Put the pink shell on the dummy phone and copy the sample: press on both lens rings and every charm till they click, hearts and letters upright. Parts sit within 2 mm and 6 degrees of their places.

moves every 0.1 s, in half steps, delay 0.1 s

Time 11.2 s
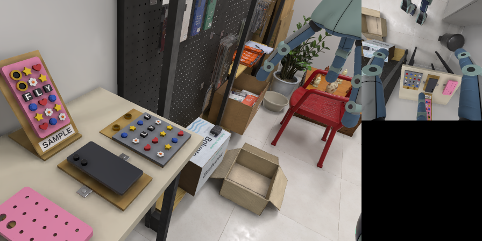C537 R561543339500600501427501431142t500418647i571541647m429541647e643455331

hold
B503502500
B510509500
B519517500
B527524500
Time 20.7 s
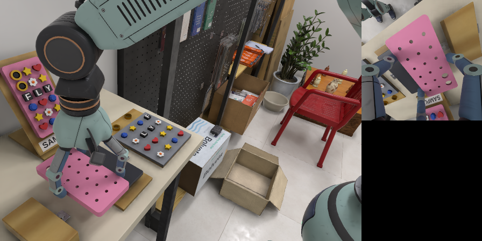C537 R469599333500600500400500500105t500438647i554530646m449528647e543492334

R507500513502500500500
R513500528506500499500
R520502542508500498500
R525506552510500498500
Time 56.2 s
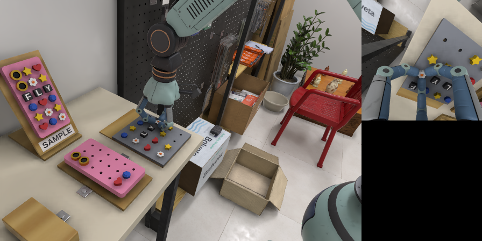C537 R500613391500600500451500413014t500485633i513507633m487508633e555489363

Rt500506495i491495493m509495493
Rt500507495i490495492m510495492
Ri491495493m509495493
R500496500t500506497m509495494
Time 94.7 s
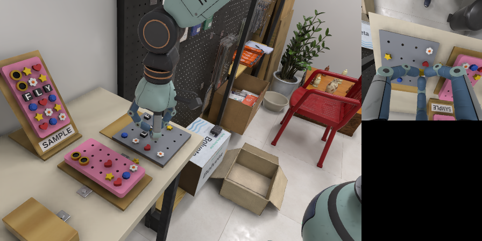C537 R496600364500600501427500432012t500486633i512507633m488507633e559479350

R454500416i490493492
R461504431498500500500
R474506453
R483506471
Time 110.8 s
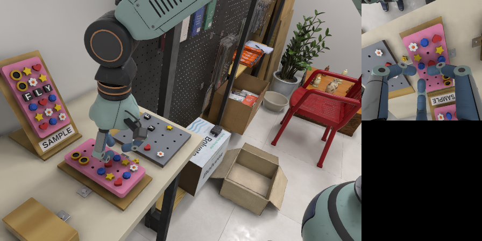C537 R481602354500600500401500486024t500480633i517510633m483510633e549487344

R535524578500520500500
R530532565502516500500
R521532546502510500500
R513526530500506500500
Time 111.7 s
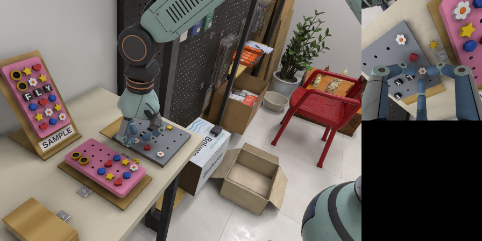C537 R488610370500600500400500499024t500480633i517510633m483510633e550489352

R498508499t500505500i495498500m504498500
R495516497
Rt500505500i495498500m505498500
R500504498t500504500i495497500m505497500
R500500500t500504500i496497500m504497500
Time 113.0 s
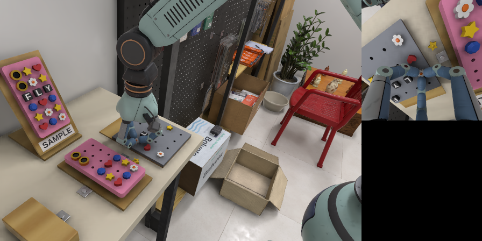C537 R487611369500600500400500499011t500486632i511506632m488507633e549490352

R499478496t500506496i493496495m508496494
R496464484m509495494
R495454468t500507496i492495494m510495493
R490458447
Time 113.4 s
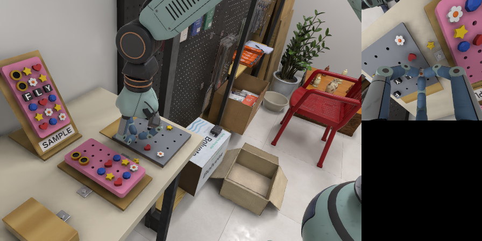C537 R487605367500600500400500499011t500486632i511506632m488507633e551486350

R488470433t500508495i491494493m511494492
R486486423
R485496419
R485502428
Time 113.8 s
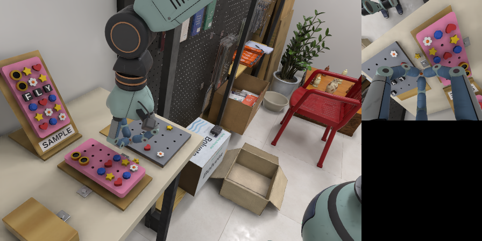C537 R484600354500600500400500499011t500486632i511506632m488507633e552484344

R488502441
R492504459
R496506474
R499504488
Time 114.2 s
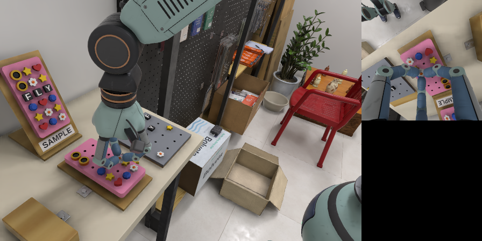C537 R482600341500600500400500499011t500486632i511506632m488507633e550484338

R499502496
hold
hold
hold
R500508500500498500500
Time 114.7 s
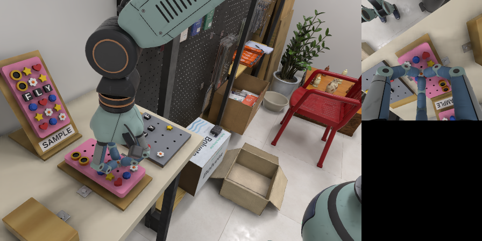C537 R482601340500600500400500499011t500486632i511506632m488507633e549484338

R500514500
R500516500500498500500
R500516500
R500514500
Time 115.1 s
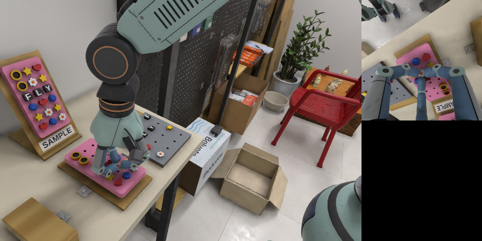C537 R482604340500600500400500498011t500486632i511506632m488507633e548486338

R500510500
hold
R500502500
hold
hold
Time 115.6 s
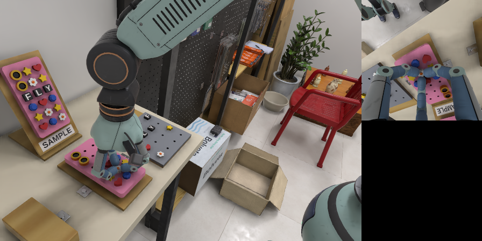C537 R482606340500600500400500498011t500486632i511506632m488507633e547487338

Rt500504497i495497497m506497496
R500498500t500501500i499500500m501500500
Rt500498500i502501500m498501500
R500498500t500496500i503502500m497502500
R500490500i504502500
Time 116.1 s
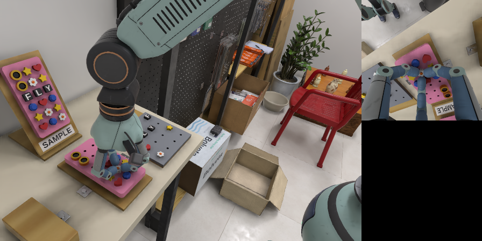C537 R482605340500600500400500498014t500484633i512507632m487508633e548486338

R500482500500498500500t500498500
R496476501500494500500
R493474504500488500500i501500500
R490476509500480500500
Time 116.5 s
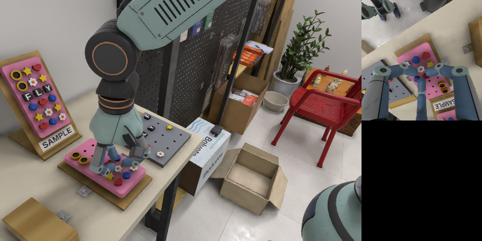C537 R481601340500600500400500495019t500482633i514509633m485509633e549485338

R484480512500474500500
R482490512500470500500
R482498512500468500500
R483500514500468500500
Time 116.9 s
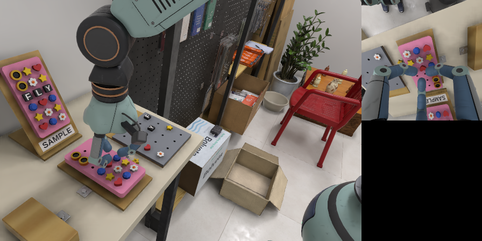C537 R478598342500600500403500475019t500482633i515508633m485509633e549485338

R483500514500470500500
R486502511500474500500
R488500509500478500500
R491500506500484502500
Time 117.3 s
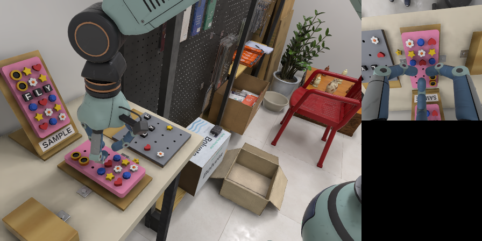C537 R475598345501600500411500455019t500482633i515508633m485509633e547488339

R495500503500490502500
hold
R500500500500498500500
hold
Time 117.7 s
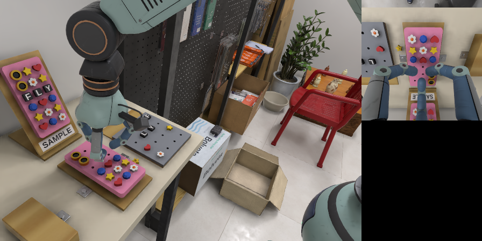C537 R474598346500600500414500449019t500482633i515508633m485509633e546488340

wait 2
R500502492t500505500i496498500m505497500
R500506484
R501512477t500505500i496497500
R500516473t500502500i499499500
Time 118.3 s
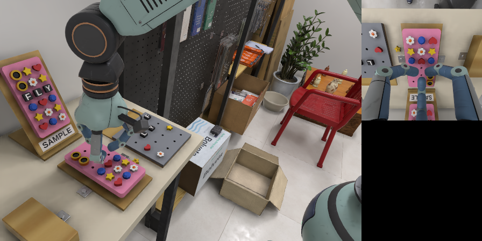C537 R474598344500600500414500449012t500486633i512507633m488507633e546488339

R500518473t500504497i493496495m507496495
R499518478t500502500i498499500m502499500
R501516485t500504497i493496495m506496495
R501512494t500498502i502501502m499501502
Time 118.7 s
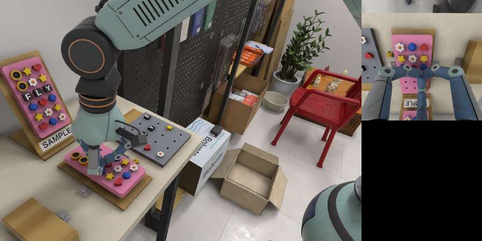C537 R474602338500600500414500449002t500490631i508504630m493504631e545490337

Rt500500502i501501502m498501502
R500502500t500499502
Rm499501501
hold
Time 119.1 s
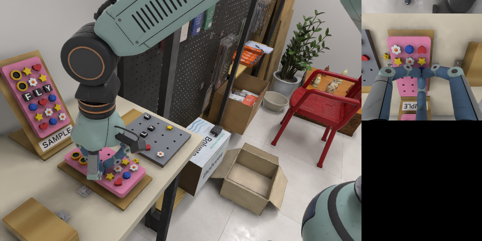C537 R474604338500600500414500449004t500489633i509505633m491505633e544490336

hold
R500504500
R500508500
R500522500
R500532500
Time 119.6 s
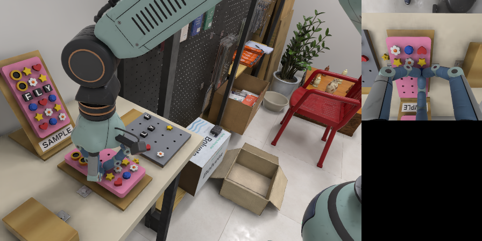C537 R474605337499600500414500449004t500489632i509505632m492505632e543491336

R500538500t500501500
R500536500t500500501i500500501m499500501
R500510500t500502500i496497499m503498500
R503484503
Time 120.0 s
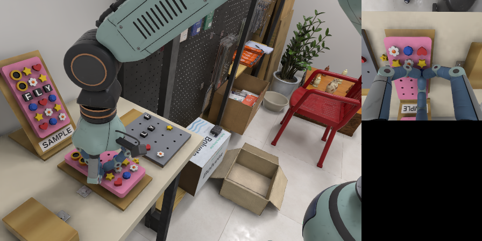C537 R474606338499600500414499449004t500489630i509506630m492505630e543492336

R510480518
R520488532t500502500i497498499m503499499
R515502527t500499502i501501502m498502502
R505510513
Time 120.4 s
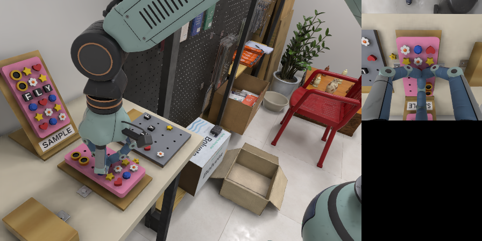C537 R477604342500600500414499449001t500491632i508504631m493503631e546489339

R503524503
R502536500
R502538500i501501501
R500536500t500498502
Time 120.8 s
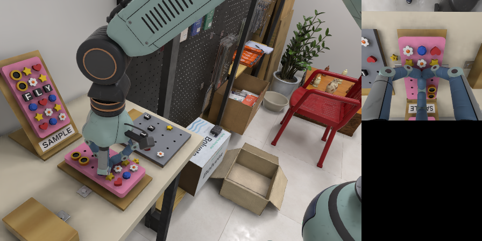C537 R477606343499600500414499449002t500491630i508505630m492505630e545490339

R500510500t500501501i497498500m503498500
R503484503t500505499i491495496m508495496
R510480518t500510494i486492489m514492489
R518484531t500498502i502501502m498501502
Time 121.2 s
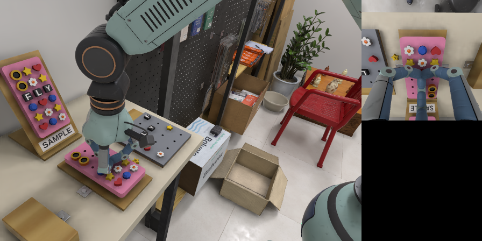C537 R477604343500600500414500449000t500492631i506504630m494503630e545489339

R516498525t500497502
R507508513
R501524504
R500536500
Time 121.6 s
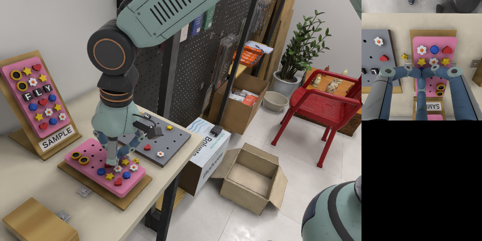C537 R480605348500600500414500449004t500490632i509505632m491504632e547488341

R500536500t500500501
R500536500t500499502i501501502m499501502
R500510498t500501501i498499500m502499500
R501484494
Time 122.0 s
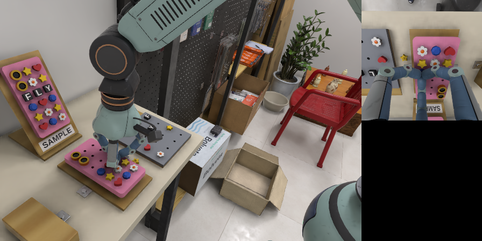C537 R480606348499600500414499449003t500490630i508505629m492505629e546489342

R508480471
R515486451t500501500i497498499m503499499
R513500458t500502499i496498498m504498498
R505508478t500499502i502501502m498501502
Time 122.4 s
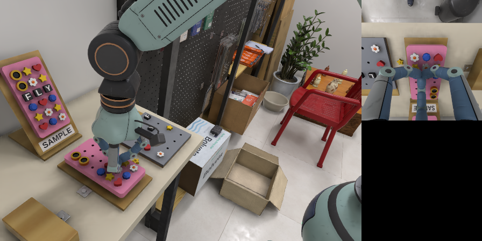C537 R482603341500600500414500449001t500491631i507504631m493504631e548486339

R501510494
R500508500
R500504500500492500500
R500502500500482500500
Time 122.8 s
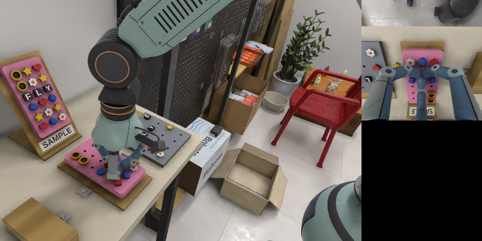C537 R482605340500600500415500447004t500490632i509505632m491505632e548486338

R500502500500478500500
R500502500500478500500
R500502500500476500500
R500502500500478500500
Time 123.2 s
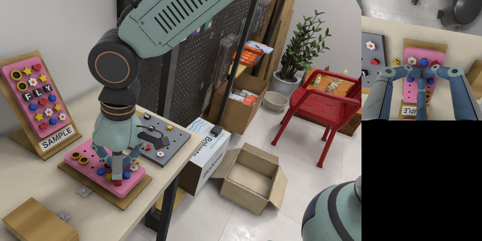C537 R482605340500600500426500433004t500490632i509505632m491505632e548486338

R500502500500488500500
R500504500
R500516500m500501501
R500530500
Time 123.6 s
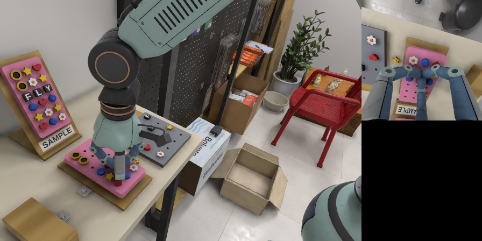C537 R482605340499600500429500429004t500490632i509505632m491505632e548486338

R500538500
R502536500500500498500t500500501i499500500m502500500
R502512500t500503499i494497498m506497498
R502486501499502496500t500507497i489494494m512494494
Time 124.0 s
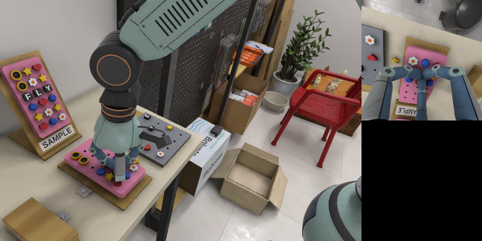C537 R482606340499600500429500429002t500492630i508505630m492504630e547487338

R510480516500516498500t500511493i484490488m516491488
R518486531500528500500t500498502i502501502m498502502
R515500527500520500500m497502503
R508510515500508500500
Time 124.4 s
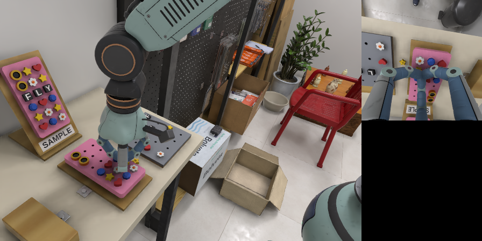C537 R484604344500600500421500439000t500492631i507504631m493503630e550485339

R503524503
R500534502
R500538500
R502536500t500498502m499501502
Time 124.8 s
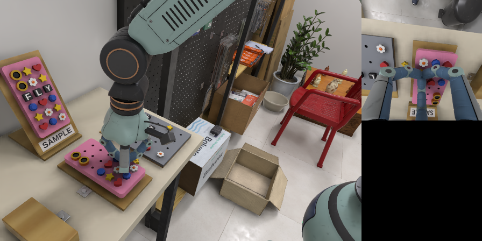C537 R485606345499600500420499440002t500491630i508505630m492504630e549485341

R502510500t500501501i497498500m503498500
R500484500t500506498i491495495m509495495
R500480500t500510494i485491489m515492489
Rm514493489
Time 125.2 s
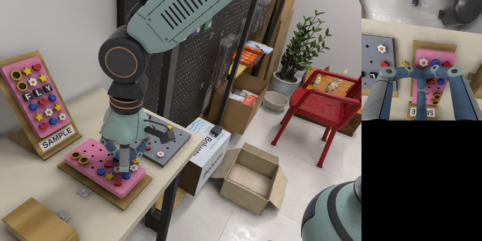C537 R485604345500600500420500440000t500493630i507504630m493503630e550485340

R502496500t500497503i502502503m498503503
hold
R501498504t500491502i507505502m493506502
R504492518500502500500t500486501i512507501m488507501
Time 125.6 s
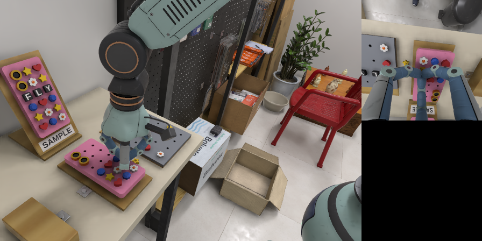C537 R485603345500600500420500440005t500489633i509505632m491505632e550484340

R506484535500504500500
R511488555500506500500t500493500
R513496573500506500500
R516506585500508500500
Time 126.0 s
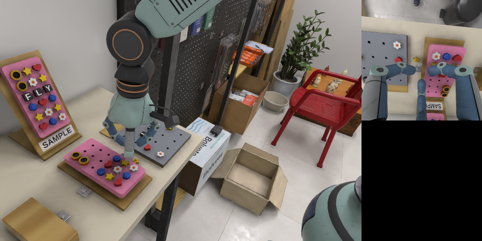C537 R487601354500600500418500442028t500478633i519511633m481511633e552483343

R518516584500508500500
R516526576502508500500
R513532565502506500500
R511532545500504500500
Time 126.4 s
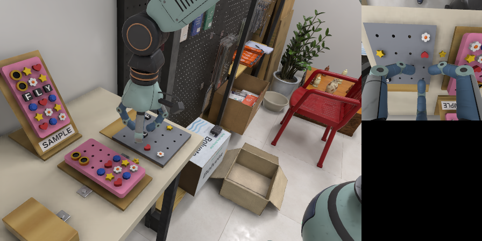C537 R490605371500600500415500447029t500477633i520511633m480511633e553485352

R506524527500504500500
R503514514
hold
hold
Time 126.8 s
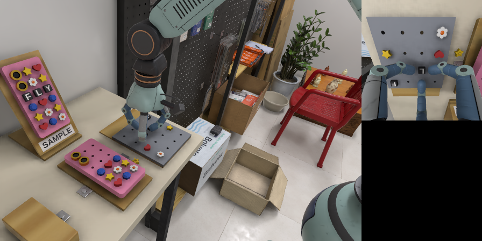C537 R491609377500600500414500449029t500477633i520511633m480511633e552489356

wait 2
R500510500t500506500i495497500m505498500
R500520498
R501516498t500506500m505498500
Rt500504500i495497500m505497500
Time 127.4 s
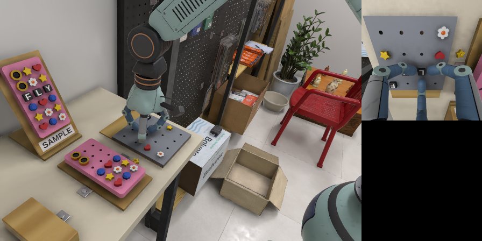C537 R491611377500600500414500449022t500481633i517510633m483510633e551490356

R500500500t500503500i495497500m504497500
Rt500498500i499500500m504497500
Rt500501498i497498497m503498498
Rt500506496i492495494m508496494
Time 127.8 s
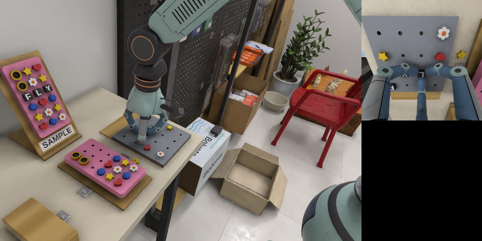C537 R491612376500600500414500449015t500484633i514508634m487507634e551490356

Rt500509495i490494493m509495493
Rt500508496i491494494m507496494
R500498500t500508495i490494493m508495494
R500494500i489493493
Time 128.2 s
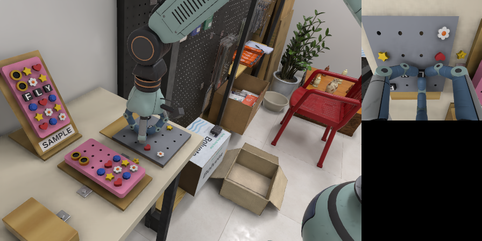C537 R491612377500600500414500449014t500484633i513508633m488507632e551490356

R500486500i489493492
R498478499t500509494m509494493
R490464484i489492491
R478454466i488492491
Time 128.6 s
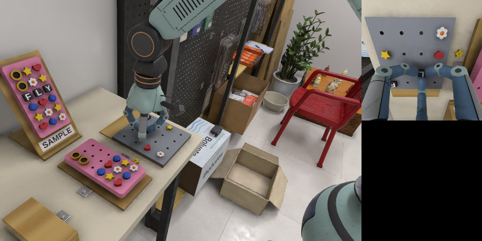C537 R491609376500600500414500449014t500484633i513508633m489507632e552488355

R464458445
R454472429
R448488420t500510493i488491490m510493492
R445498416
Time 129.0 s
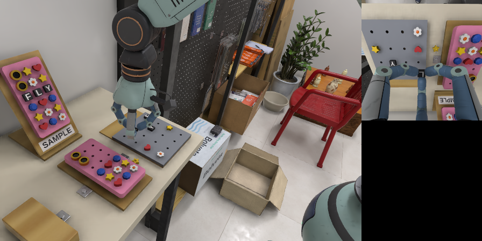C537 R484601366500600500414500449014t500484633i513508633m489507632e551486349

R451502425i487491490
R461502437
R471504455t500511493i487491489
R481506472i486490489m511493492
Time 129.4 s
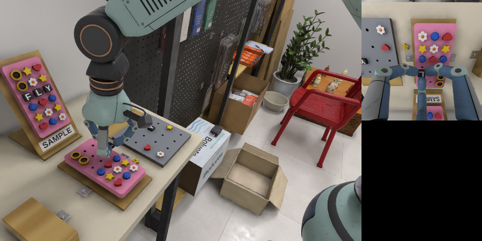C537 R474601349501600500414501449014t500484633i514508633m489507632e545490342

R491504488t500511492m511492491
R499502496i486490488
hold
hold
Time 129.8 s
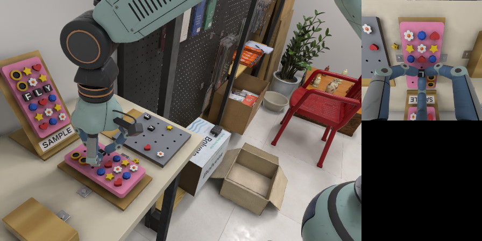C537 R472602346500600500414500449014t500484633i514508633m489507632e544492340

hold
R498508500500498500500
R496514501
R498516500
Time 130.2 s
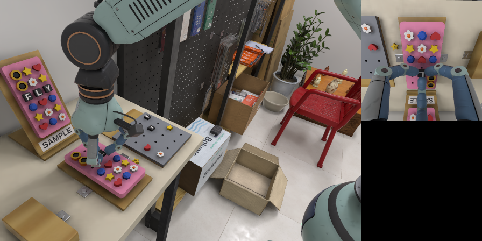C537 R471603346500600500414500448014t500484633i514508633m489507632e543493340

R500514500
R500514500
R500512500
Ri486489488m510492492
